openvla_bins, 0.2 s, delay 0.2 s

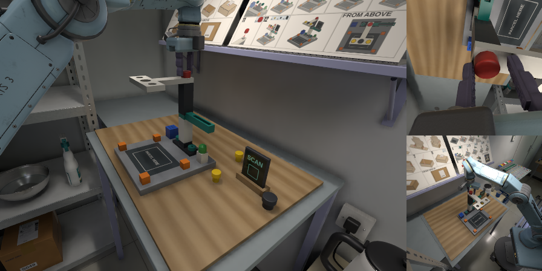R -44 -197 608, -5 90 44, -51 36 -78, 39. Camera 392, 5 -89 -44

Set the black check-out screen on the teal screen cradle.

129 122 125 128 126 127 136
